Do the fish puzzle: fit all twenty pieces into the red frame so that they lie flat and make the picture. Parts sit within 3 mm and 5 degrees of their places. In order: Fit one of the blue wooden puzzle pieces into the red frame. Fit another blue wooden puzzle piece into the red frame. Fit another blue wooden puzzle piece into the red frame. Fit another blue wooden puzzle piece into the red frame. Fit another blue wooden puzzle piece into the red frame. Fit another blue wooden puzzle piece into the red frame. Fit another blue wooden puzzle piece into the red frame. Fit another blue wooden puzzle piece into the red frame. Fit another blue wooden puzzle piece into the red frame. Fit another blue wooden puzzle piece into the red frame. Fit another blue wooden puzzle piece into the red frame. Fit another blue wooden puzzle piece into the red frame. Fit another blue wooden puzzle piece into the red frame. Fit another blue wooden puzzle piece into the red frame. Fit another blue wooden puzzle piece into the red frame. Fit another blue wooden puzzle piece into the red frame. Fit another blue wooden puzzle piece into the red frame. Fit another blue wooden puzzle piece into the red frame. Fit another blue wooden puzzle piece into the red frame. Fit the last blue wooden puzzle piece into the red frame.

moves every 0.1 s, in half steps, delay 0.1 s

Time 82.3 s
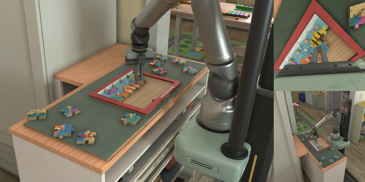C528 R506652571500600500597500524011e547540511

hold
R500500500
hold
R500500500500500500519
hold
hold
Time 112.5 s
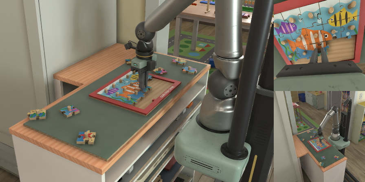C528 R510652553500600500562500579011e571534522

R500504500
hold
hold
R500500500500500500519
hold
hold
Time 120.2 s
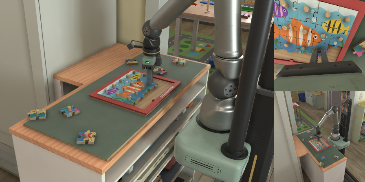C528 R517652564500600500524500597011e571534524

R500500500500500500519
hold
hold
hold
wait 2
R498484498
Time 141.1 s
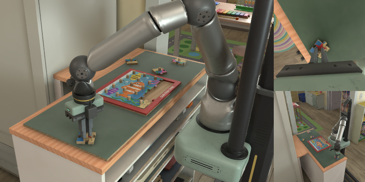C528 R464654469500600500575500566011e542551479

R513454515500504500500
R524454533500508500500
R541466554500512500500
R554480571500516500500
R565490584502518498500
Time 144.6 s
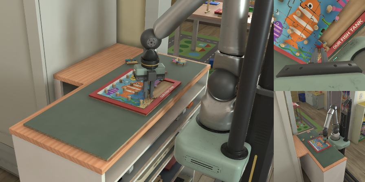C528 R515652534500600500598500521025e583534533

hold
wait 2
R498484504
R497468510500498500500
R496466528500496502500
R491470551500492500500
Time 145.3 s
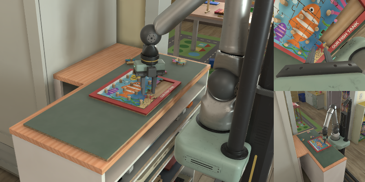C528 R514648536500600500598500522030e586534536

R485480577500488500500e497502510
R479490591502486500500e478500499
R483496587502488500500e461494478
R485498577502490500500e459496482
R484498575502490500500e475506526
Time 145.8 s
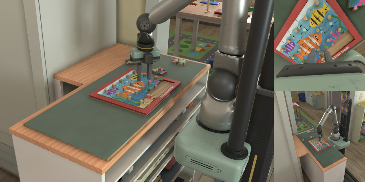C528 R511644558500600500595500532030e584535536

R481498589500488500500e499522586
R480502607500486500500e505534614
R479504615500486500500
R479500615502484500500
R479500617502484500500
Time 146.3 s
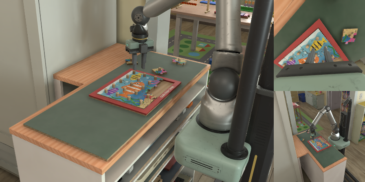C528 R505644588500600499589501546030e581544563

R479500615502486500500
R477500616502486500500
R477500616502486500500
R480506603502488500500
R485510587502490500500
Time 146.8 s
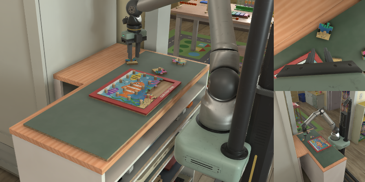C528 R499645620501600500582500557030e577559584

R488514561500492502500
R492518537500496502500
R497516518502498500500
R498512506
R500506502
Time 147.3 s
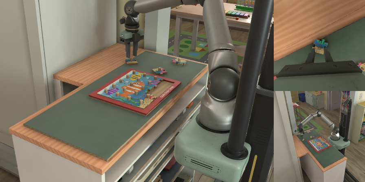C528 R497649629500600500579500561030e575565590

hold
hold
hold
R500512500
R500522500
R498522498
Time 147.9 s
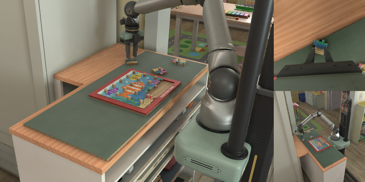C528 R497650629500600500579500561030e575566590

R498514498
hold
R500502500
R500500500500500500470
hold
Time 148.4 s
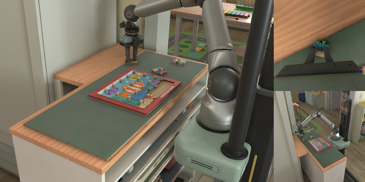C528 R497654629500600500579500561030e575567591

hold
hold
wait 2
R500482498
R502466494500498500500
R507456482500494500500e509472477
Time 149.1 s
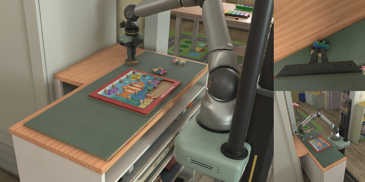C528 R497652629500600500579500561011e575567591

R512456467500490500500e516464469
R517464441500484500500
R523480422500478500500
R529490408498476500500
R530498400498474500500
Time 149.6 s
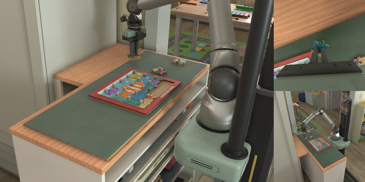C528 R502642614500600501569500572011e583555579

R530500396500472500500
R532500394500472500500
R532500398498474498500
R532500398498474498500
R530500396498472500500
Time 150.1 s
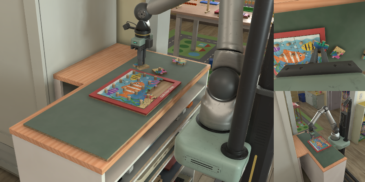C528 R509642588500600501551499586011e589546567

R530500396498472500500
R532500398500474500500
R530500400500474500500e537500486
R527504408498474500500
R522510425498478500500
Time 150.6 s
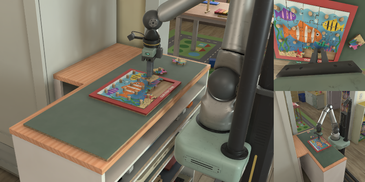C528 R519643557500600501524499597011e600542556

R517514445498484500500
R510520467498488500500
R503520484
R502516494500498500500
R500512498
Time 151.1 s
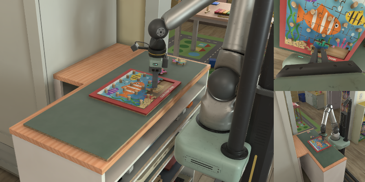C528 R522647546500600500513500599011e599542556

R500508500
hold
hold
hold
R498502500e496502506
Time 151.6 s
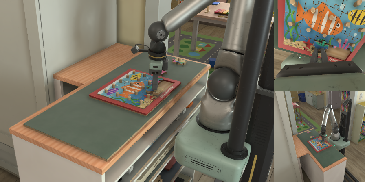C528 R522649546500600500512500599011e598542555

R498506500
R500512500
R502516500
R500514500
R500508500
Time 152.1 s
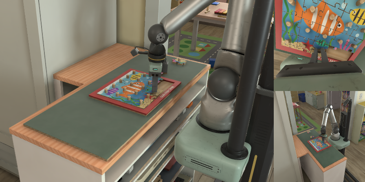C528 R522652546500600500512500599011e596541555

R500504500
hold
hold
R500500500500500500519
hold
hold
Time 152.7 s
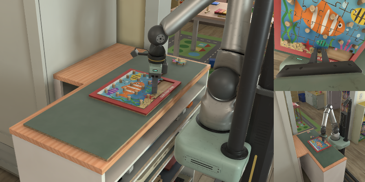C528 R522652546500600501513500599028e595541555

hold
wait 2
R502484504500498500500
R505468510500496500500
R512466527500494500500
R517470547500492500500e550526529
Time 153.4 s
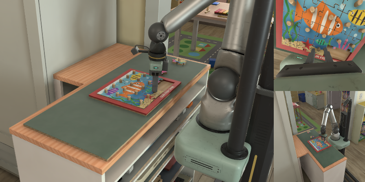C528 R523648548500600501510500599030e601543557

R526480571500486498500e556534537
R535490588500482498500e560540536
R540496600500480500500e560542534
R542498608500480500500e558542531
R543500610502480500500e550542527
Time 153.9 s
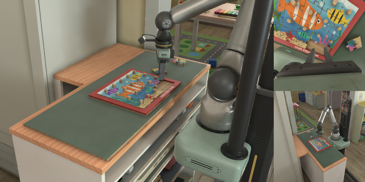C528 R532644570500600500495500600030e618554567

R542502608502480500500e546542525
R542502608502480500500e538542526
R543500610502482498500e531542524
R543500610502482498500e526542525
R541500610500480500500
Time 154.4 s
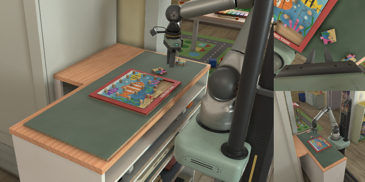C528 R544644600500600500477500597030e629567574

R540500608500480500500
R540502606502480500500
R536508594502484500500e508536528
R529512578502488500500e504534528
R519516553502492500500
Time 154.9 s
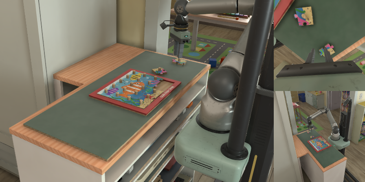C528 R555645628499600499460500592030e632577582

R512520531502496500500
R505518516
R500512506
hold
hold
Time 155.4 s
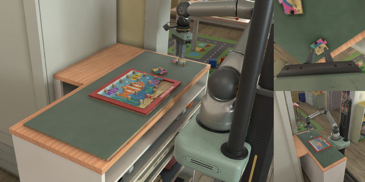C528 R557649634499600500458500591030e632580584

hold
R500512500
R500524500500498498500
R498522500
R498512500500500500500
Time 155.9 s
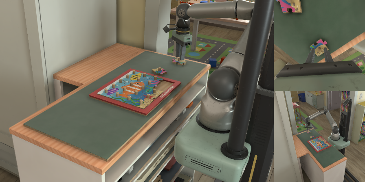C528 R557652634500600500457500590030e632581585

R500506500
hold
hold
R500500500500500500470
hold
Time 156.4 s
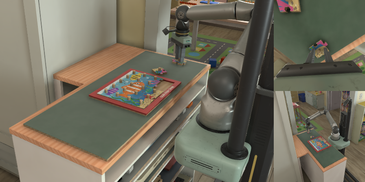C528 R557654634500600500457500590030e632582585

hold
hold
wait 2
R500482498
R500466496500504500500
R493456480500512500500
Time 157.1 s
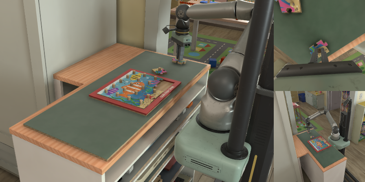C528 R557651634500600500458500591011e632581585

R486456463500522500500
R478466437500536500500e494458468
R469478416500548500500e492452460
R464490402500554500500
R462498394498556500500
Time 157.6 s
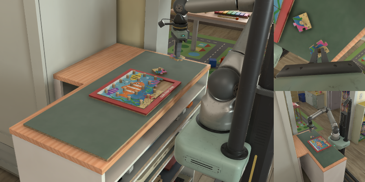C528 R551642618500600501489499599011e630570577

R461500390498558502500
R459500388498560502500e467438444
R459500388498560500500e461442444
R459500388498560500500e456444440
R459500388498560500500e454448437
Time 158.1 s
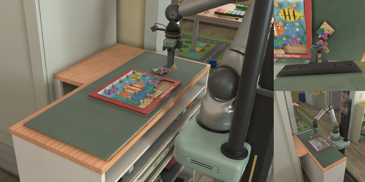C528 R540642587500600500544499590011e621552561

R460500392498558502500e454454439
R464504402498554502500e457464446
R471510418498548500500e459472456
R479518443500536500500e464480468
R486520465500526502500
